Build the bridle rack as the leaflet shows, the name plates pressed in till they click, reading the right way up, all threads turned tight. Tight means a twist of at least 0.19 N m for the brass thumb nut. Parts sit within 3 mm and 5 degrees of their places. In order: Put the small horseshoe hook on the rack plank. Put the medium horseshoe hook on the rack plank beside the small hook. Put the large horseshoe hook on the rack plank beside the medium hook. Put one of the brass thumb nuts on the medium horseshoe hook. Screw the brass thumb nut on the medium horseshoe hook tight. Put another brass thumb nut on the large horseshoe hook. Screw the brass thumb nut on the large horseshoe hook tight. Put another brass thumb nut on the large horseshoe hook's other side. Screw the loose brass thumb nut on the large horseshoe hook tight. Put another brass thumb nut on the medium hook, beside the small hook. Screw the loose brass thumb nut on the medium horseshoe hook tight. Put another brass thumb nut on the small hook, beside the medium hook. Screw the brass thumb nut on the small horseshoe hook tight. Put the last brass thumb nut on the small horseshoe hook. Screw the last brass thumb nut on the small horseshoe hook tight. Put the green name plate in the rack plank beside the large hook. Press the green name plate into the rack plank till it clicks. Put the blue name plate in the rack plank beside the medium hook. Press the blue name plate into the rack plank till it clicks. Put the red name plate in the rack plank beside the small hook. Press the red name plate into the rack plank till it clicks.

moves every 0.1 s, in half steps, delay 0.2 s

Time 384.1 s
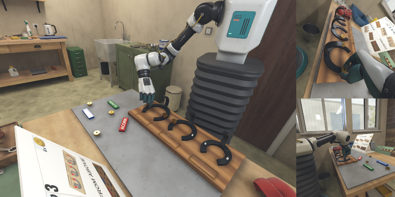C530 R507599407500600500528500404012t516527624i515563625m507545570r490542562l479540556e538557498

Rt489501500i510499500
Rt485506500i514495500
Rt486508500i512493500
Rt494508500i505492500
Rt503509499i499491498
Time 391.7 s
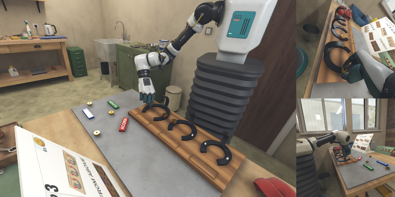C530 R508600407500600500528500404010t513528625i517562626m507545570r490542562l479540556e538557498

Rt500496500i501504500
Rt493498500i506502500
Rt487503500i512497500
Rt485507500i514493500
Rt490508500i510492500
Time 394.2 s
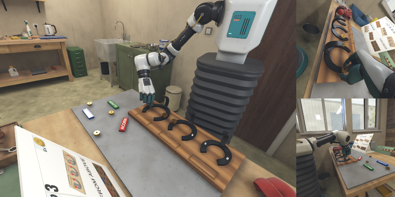C530 R507600407500600500528500404016t512525625i520566626m507545570r490542562l479540556e538558498

Rt503510499i498491498
Rt508510499i493490497
Rt509506500
hold
Rt509506499i495493498
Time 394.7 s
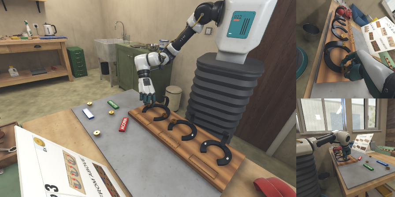C530 R507600407500600500528500404002t502534624i529557625m507545570r490542562l479540556e538558498

Rt510506498i495493497
Rt511506498i494494497
Rt511506498i493493497
Rt512507498i493492497
Ri494491497
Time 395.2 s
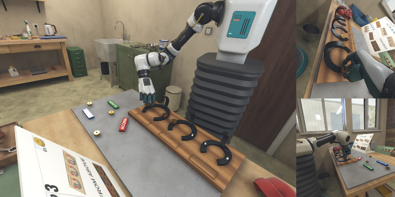C530 R508600407500600500528500404005t505532624i525559626m507545570r490542562l479540556e538558498

Rt510510497
Rt505501499i497500499
Rt503498499i498503499
Rt502496500i499504500
Rt499497500i502503500
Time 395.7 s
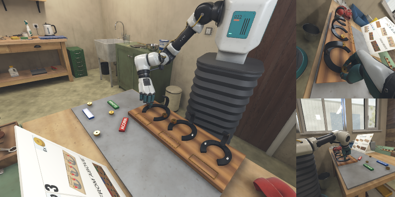C530 R507600407500600500528500404011t515528624i516562626m507545570r490542562l479540556e538558498

Rt492499500i508501500
Rt486504500i513497500
Rt485507500i514493500
Rt491508500i508492500
Rt499509500i500491499
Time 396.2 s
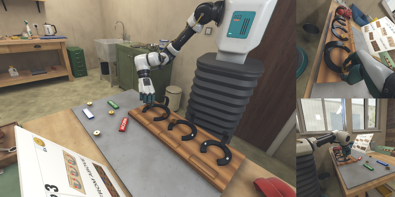C530 R507600407500600500528500404016t512525624i520566625m507545570r490542562l479540556e538558498

Rt506510499i495490497
Rt508510499i493490497
Rt509506500i495493498
Rt509505499
Rt510505499i495494497
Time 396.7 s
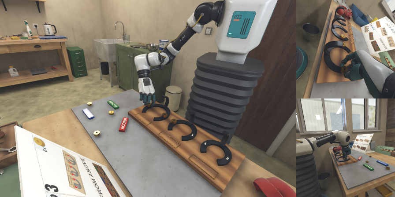C530 R507600407500600500528500404001t502534624i529557625m507545570r490542562l479540556e538558498

Rt511505498i494494497
Rt511506498i493493497
Rt511507498i493493497
Rt511509497i494492496
Rt510510497i496491496
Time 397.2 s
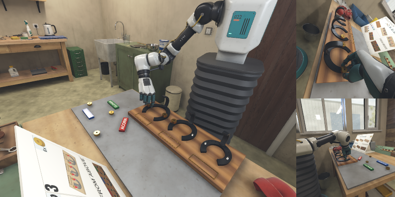C530 R507600407500600500528500404006t506531624i525560626m507545570r490542562l479540556e538558498

Ri498490497
Rt503499500i498501500
Rt502496500i499504500
Rt500496500
Rt495498500i505502500
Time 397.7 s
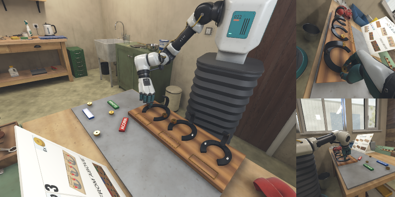C530 R507600407500600500528500404010t515528624i516562626m507545570r490542562l479540556e538558498

Rt488502500i511498500
Rt485506500i514494500
Rt488508500i511492500
Rt496508499i504492499
Rt504510499i497491498
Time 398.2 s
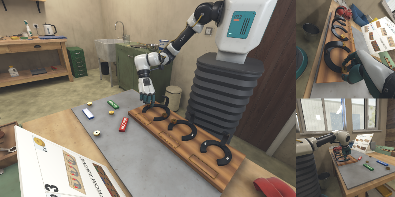C530 R507600407500600500528500404013t505527625i526564626m507545570r490542562l479540556e538558498

Rt508510499i493490497
Rt509506500i494492498
Ri495493498
Rt509506499i495493497
Rt510506499i494493497
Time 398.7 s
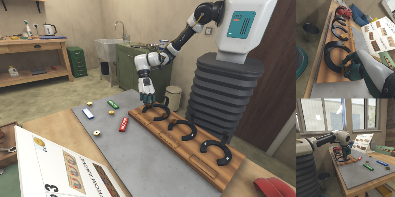C530 R508600407500600500528500404002t502534624i528557626m507545570r490542562l479540556e538558498

Rt511506498i494493497
Rt512507498i494493497
Rt512508497i494492496
Rt511509497i495491496
Rt510510497i497490497
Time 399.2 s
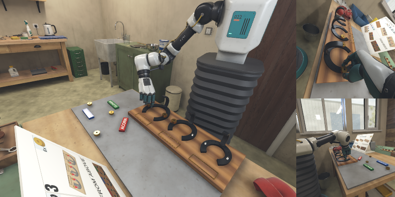C530 R508600407500600500528500404007t506531624i523560626m507545570r490542562l479540556e538558498

R502498498t505500500i498500500
Rt503497500i499503500
Rt501496500i499504500
Rt497497499i502503499
Rt490500500i508500500
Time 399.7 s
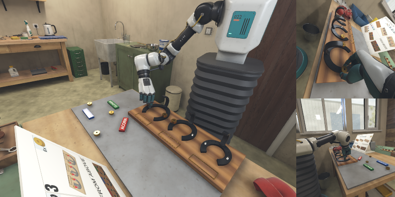C530 R507600407500600500528500404012t516527625i516564626m507545570r490542562l479540556e538558498

Rt485504500i513496500
Rt486508500i514493500
Rt492508499i507492499
Rt501509499i500491498
Rt507510499i494490498
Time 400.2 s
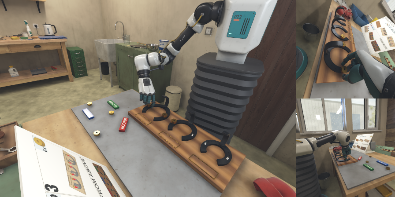C530 R507600407500600500528500404011t503528624i528562626m507545570r490542562l479540556e538558498

Rt509510500i494490498
Rt509506500i495493498
Rt509506499i495493497
Rt510506499i494494497
Rt511506498i494494497
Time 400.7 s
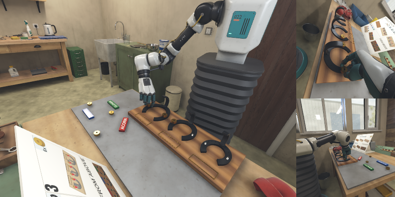C530 R508600407500600500528500404002t503534625i528556626m507545570r490542562l479540556e538558498

Rt511506498i493494497
Rt512507498i494493497
Rt511509498i494492497
Rt510510497
hold
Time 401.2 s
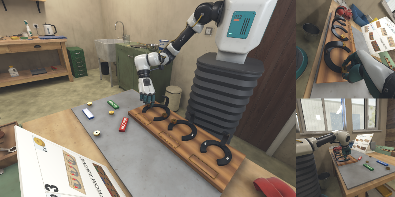C530 R508600407500600500528500404009t508529624i521561626m507545570r490542562l479540556e538558498

Rt504507498i499494498
Rt503500499i499500499
Rt502496500i499505500
hold
Rt500497500i500503500
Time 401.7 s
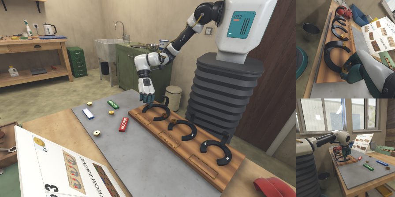C530 R507600407500600500528500404011t515528624i515563626m507545570r490542562l479540556e538558498

Rt499499500
Ri501500500
Rt500501500i500500501
Rt500501500i500501500m500500502r500500502l500500501
Rt499501500m499499504r500498504l500499503
Ri499501499
Rt499505500i500495500m499499503
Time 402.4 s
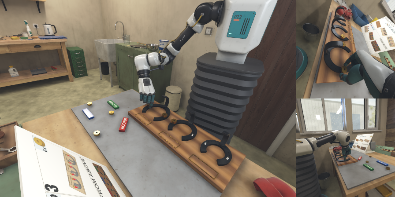C530 R508600407500600500528500404016t516525624i516567626m507545571r490542563l478540557e538558498

Ri500495500m500499501r500500501
hold
Rt500499500i500494500
Rt500503499i500496499
Rt501508498i501492498m500500497r500500497l501500498
Rt501511498i501492497
Rm500500497r500500497l501500497
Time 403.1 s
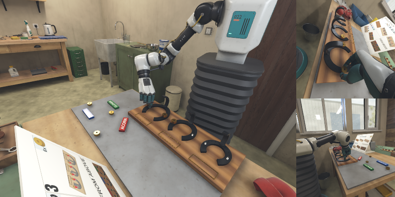C530 R508600407500600500528500404011t515527624i515562626m506543574r490540566l478539559e538558498

Ri501492498m500500497r500500497
Rm500500497l501500498
Rm500500497r500500497l500500498
hold
Rt500509498m500500497r500501497l500500498
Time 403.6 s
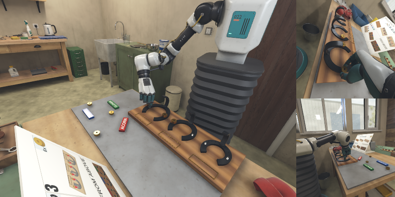C530 R507600407500600500528500404009t515528625i515562626m506544569r490540561l479539555e538558498

hold
Rm500500497r500501497l500501498
hold
Rm500500497r500501498l500501498
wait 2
Rm500501499r499502499l500501499
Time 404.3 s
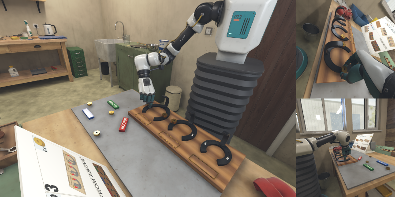C530 R508600407500600500528500404010t515528625i515562626m506544565r490541557l478540552e538558498

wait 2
Rt501504499i501496499m500499502r500499501l500499501
Rt500496500i500504500m500499503r501498502l501499502
Rt498495500i501505500m500499503r501498503l501499503
Rt493497500i506503500m500500503r500499503
Rt488502500i512498500l500500502
Rt486506500i514494500m500500502r500500502
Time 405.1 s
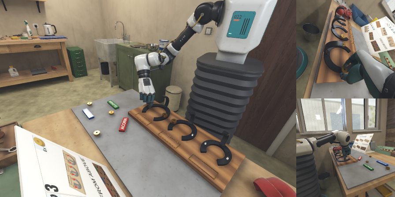C530 R508600407500600500528500404014t515525625i516565626m507544565r490541558l478541552e538558498

Rt490508500i509493500
Rt498509500i502492499m500500501l501499501
Rt505510499i496490498m500500501r500500501
Rt509510499i494489497
Rt509506500i495493498m500500501l500500501
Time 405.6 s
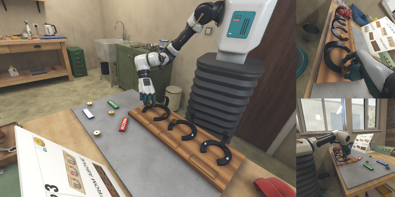C530 R508600407500600500528500404007t499530625i531560626m507544568r490541560l478540554e538558498

Rr500500501
Rt509505499i495494497m500500501
Rt510505498i495494497
Rt511506498i494494497
Rt511507498i494493497
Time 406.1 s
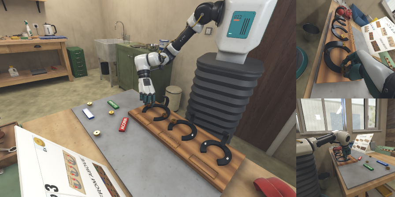C530 R508600407500600500528500404003t504533625i526558626m507544569r490541562l478540556e538558498

Rt511508498i494493497
Ri495492497
Rt509510497
Rt504499500i497501500
Rt502496500i498504500
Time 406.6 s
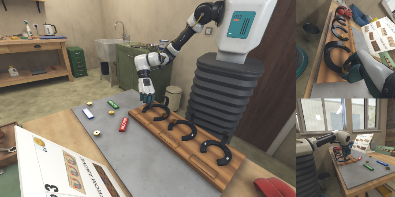C530 R508600407500600500528500404009t512528625i517562626m507544569r490541562l478540556e538558498

Rt501496500i500505500
Rt496497500i504503500
Rt490501500i510500500
Rt486505500i513495500
Rt488508500i512493500
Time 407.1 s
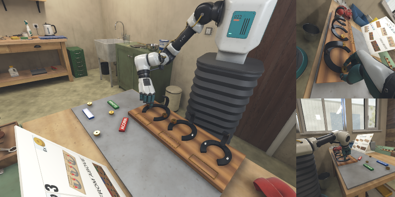C530 R508600407500600500528500404016t513524625i518567626m507544569r490541562l478540556e538558498

Rt495508500i505492500
Rt503510499i498491498
Rt508511499i494489498
Rt509507500i494492498
Rt508505500i495493498
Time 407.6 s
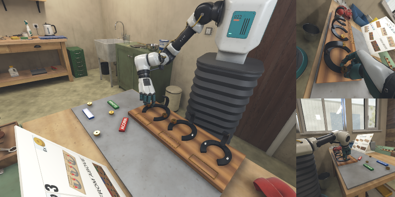C530 R507600407500600500528500404001t501534625i529557625m507544569r490541562l478540556e538558498

Rt508505499i495494497
Rt509505498i495494497
Rt510506498i494494497
Rt511506498i494494497
Rt511508498i494493497
